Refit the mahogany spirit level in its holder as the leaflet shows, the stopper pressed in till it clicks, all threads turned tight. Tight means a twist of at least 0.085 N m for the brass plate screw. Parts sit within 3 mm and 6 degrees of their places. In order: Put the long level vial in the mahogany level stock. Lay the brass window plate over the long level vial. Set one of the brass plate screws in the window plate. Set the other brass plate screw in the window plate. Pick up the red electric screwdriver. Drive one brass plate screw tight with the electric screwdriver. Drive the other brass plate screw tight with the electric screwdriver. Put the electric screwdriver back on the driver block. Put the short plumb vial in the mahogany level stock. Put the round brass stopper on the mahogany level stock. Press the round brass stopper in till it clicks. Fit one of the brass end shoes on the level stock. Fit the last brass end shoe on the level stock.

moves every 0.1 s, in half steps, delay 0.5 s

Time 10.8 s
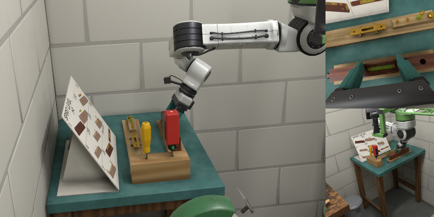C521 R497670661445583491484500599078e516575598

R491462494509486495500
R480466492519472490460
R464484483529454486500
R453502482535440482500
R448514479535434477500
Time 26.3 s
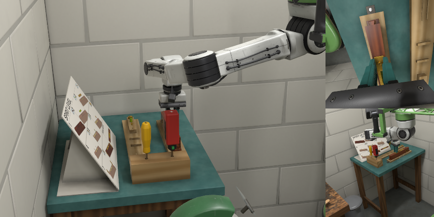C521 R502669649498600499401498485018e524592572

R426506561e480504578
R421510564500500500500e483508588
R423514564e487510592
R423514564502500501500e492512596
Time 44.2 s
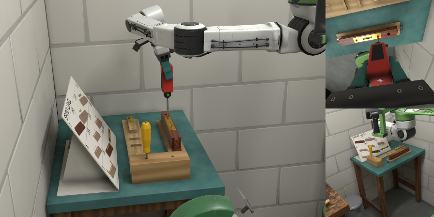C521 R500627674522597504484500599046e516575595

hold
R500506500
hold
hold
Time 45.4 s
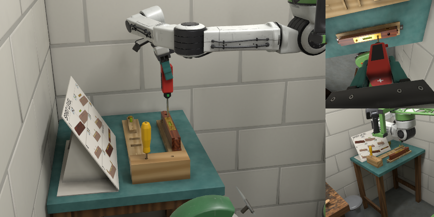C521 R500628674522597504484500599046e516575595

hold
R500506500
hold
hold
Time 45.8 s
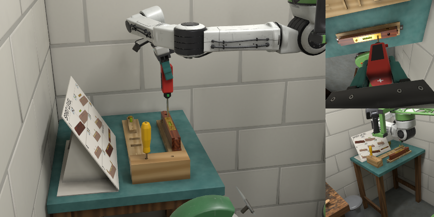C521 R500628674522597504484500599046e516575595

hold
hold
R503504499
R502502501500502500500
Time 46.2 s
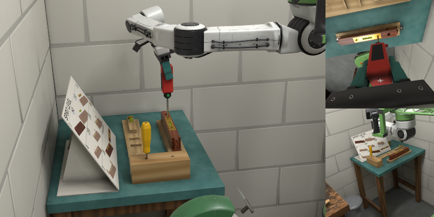C521 R500628674522597504483500598046e516575595

R502500501500494500500
R500500500500486500500e498496493
R500500500500488500500
R500500500501494498500
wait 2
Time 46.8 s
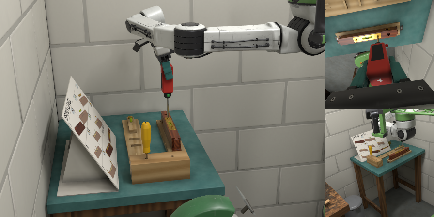C521 R500628674522597504482500598046e516575595

R502500501500500500500
hold
hold
R500492500
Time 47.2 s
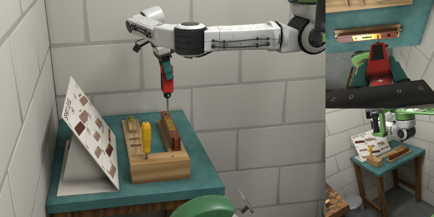C521 R500628674522597506475500597046e516574594

R500484500
R501472498
R503468493
R507472462500504500500e506484464
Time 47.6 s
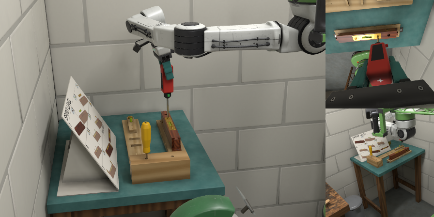C521 R500628674522597506475500597046e516574594

R511478429500510500500e512484436
R513486406500512500500e519494413
R516496405500512500500e523504414
R512502425500508500500e521502435
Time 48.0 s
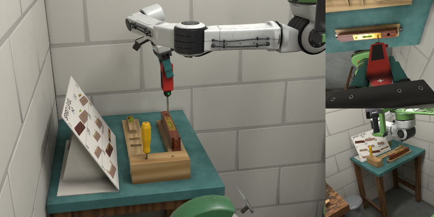C521 R500625674522597506475500597046e516573593

R508512452499506497500e515506456
R504504478
hold
R501504498
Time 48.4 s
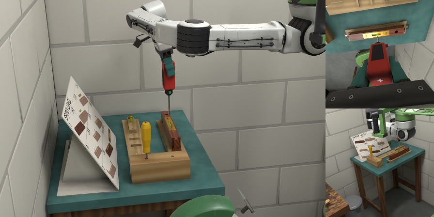C521 R502621661522597505481499598046e519571581

hold
hold
hold
R499504502
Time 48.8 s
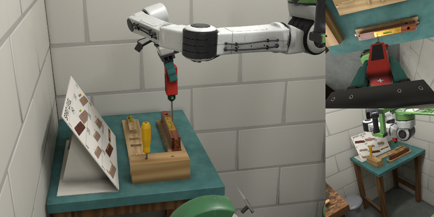C521 R503622649523597504485499599046e522572571

R499512502499500502500
R499514502
R500512500
R500510500
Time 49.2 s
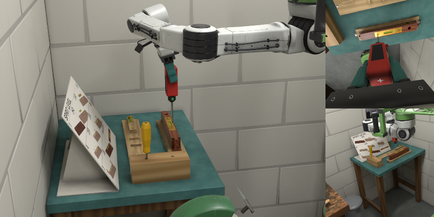C521 R503623649523597504485500599046e522572571

R501510498
R500510500
hold
hold
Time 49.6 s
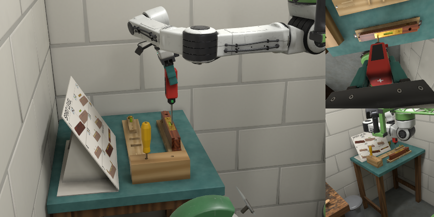C521 R503625649522597504485500599046e522573571

hold
hold
hold
hold
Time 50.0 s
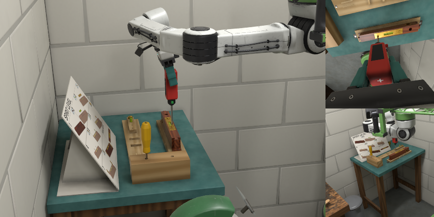C521 R503626649523597503485500599046e522574571

hold
hold
R500508500
hold
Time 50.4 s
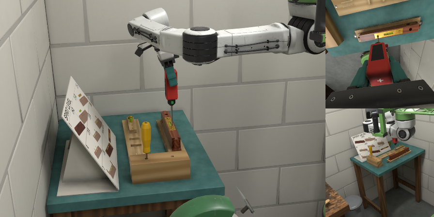C521 R503626649523597503485500599046e522574571

hold
hold
hold
hold
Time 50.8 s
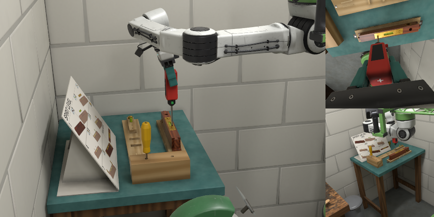C521 R503626649523597503485500599046e522574571

hold
hold
R501506498
hold
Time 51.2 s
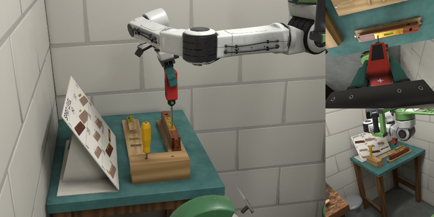C521 R503627649523597503485500599046e522574572

R500506500
hold
hold
hold
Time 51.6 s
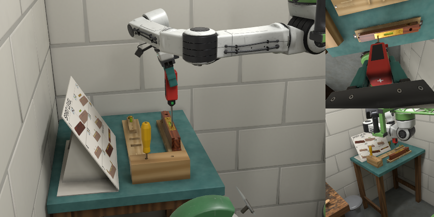C521 R503627649523597503485500599046e522574571

R500506500
hold
hold
hold
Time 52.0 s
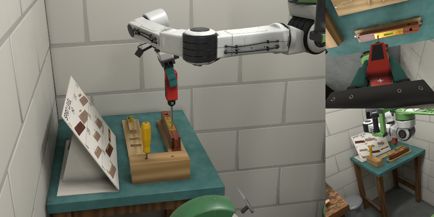C521 R503627649523597503485500599046e522575571

hold
R501506498
hold
R500506500
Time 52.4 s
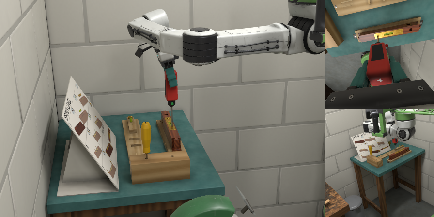C521 R503627649523597503485500599046e522575571

hold
hold
hold
hold
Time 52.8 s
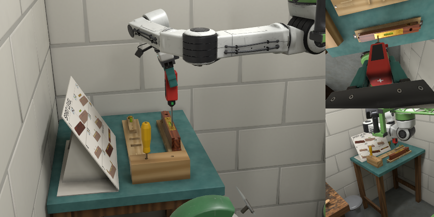C521 R503627649522597504485500599046e522575571

hold
hold
R500506500
hold
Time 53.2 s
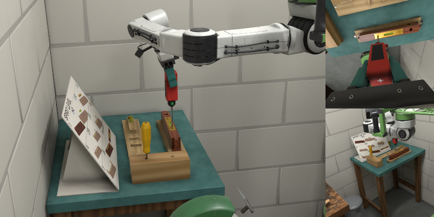C521 R503627649523597503485500599046e522575571

hold
hold
hold
hold
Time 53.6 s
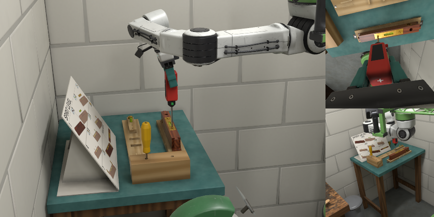C521 R503627649523597503485500599046e522575571

hold
hold
hold
R501504498
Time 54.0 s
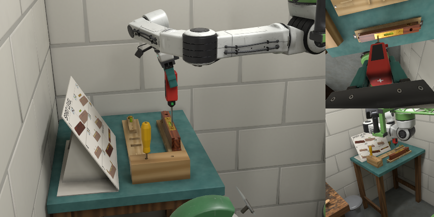C521 R503628649523597503485500599046e522575571

hold
hold
hold
hold
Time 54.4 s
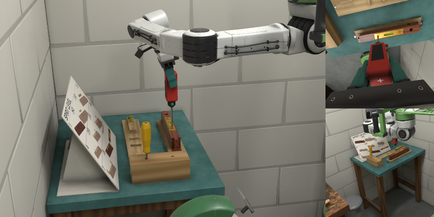C521 R503628649523597503485500599046e522575571

hold
R502506501
hold
hold
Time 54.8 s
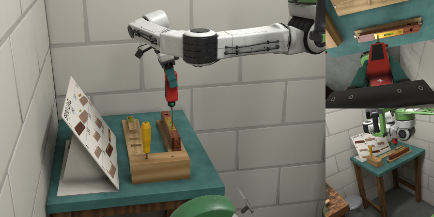C521 R503628649523597504485500599046e522575571

hold
hold
hold
hold
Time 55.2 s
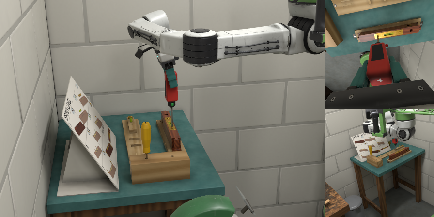C521 R503628649522597504483500599046e522575571

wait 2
R500502500
R500500500500502500500
R500498500500492500500
R502498501500484500500
R500498500500488500500
hold
R500498500500498500500
hold
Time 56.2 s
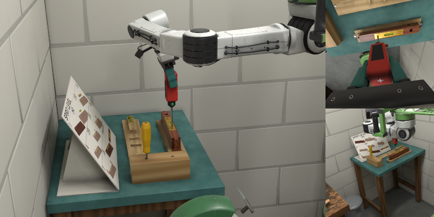C521 R503628649522597504483500599046e522575571

hold
R502490501e499488497
R502482501
R500472500
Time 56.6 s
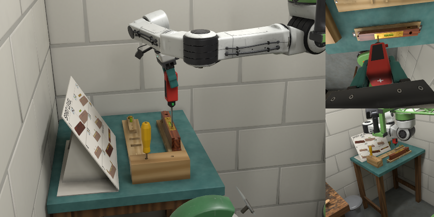C521 R503628649522597506476500597046e522576570

R498470493
R500474461500502500500
R501482427500504500500e526488444
R499492405500504500500e538494425
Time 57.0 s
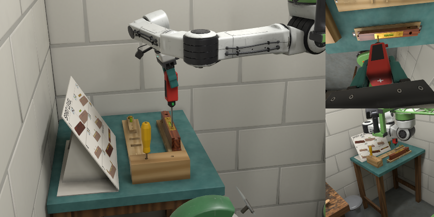C521 R503627649522597506475500597046e522575570

R498498396500504500500e547498420
R500500392500504500500e551502421
R500500390500504500500e553504426
R500498392500504500500e554500433
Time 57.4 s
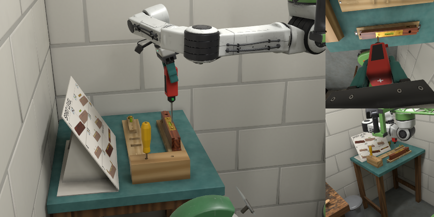C521 R503622646522597506476500597046e524572568

R500504392499506497500e552502439
R500500397e551500447
R500502403500504500500e551496451
R500510423
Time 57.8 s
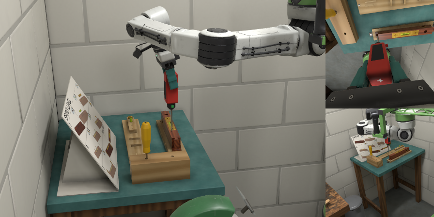C521 R503622624522597505479499598046e533572551

R498504450
R498502478
R500500494500502500500
hold
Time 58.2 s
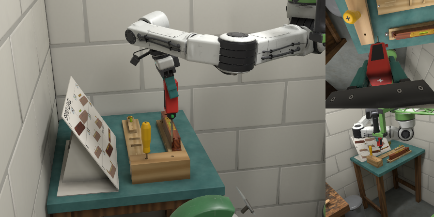C521 R502622602523597505482499598046e544572538

hold
R500504500
R500512500
R501516498
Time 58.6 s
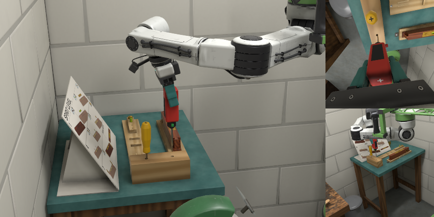C521 R502624590523597505484499599046e550573532

R501516498499500502500
R500524500
R502532501
R500540500
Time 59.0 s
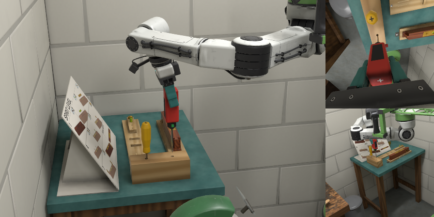C521 R502624589523597504484499599046e551573532

R500544500e499522502
R500542500e499518502
R500536500e499516502
R500526500
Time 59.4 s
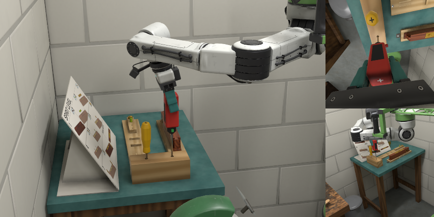C521 R502629589522598504484499599046e551576532

R502516501
R502506501
R500500500
hold
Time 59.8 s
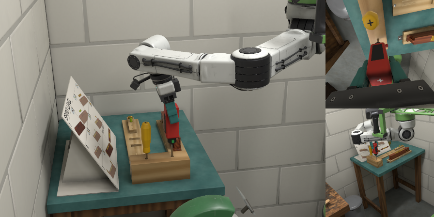C521 R502638589522597504484500599046e551581532

hold
R502498501500500500516
hold
R500498500
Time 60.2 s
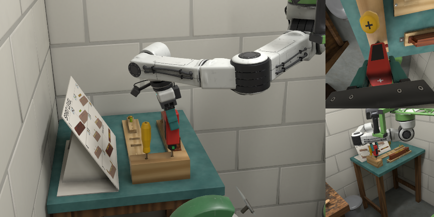C521 R502643589522597504484499599046e551584532

hold
hold
hold
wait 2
R500478500
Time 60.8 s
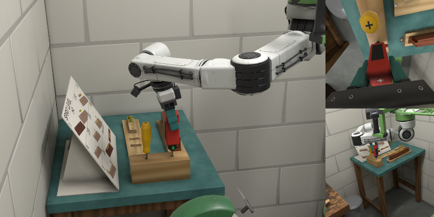C521 R503643589522598504484499599050e551584532

R500454500
R500436500
R498432506e493458502
R488448530502504505500
R475474557506510511462
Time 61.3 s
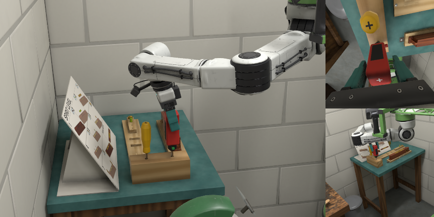C521 R502643589522597504484499599062e551584532

R466506581509516516500
R461528592509518521500e459522540
R459536598510518523500e460522540
R457536597510518523500e458522546
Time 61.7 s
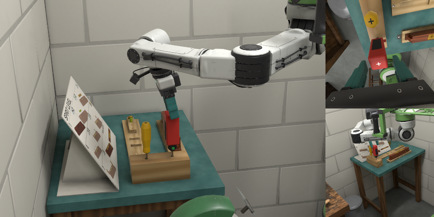C521 R502631589522598504484499599062e551577532

R457538599510518523500e459530550
R457536599508518523500e460524553
R457536599508518524500
R457536599508518524500
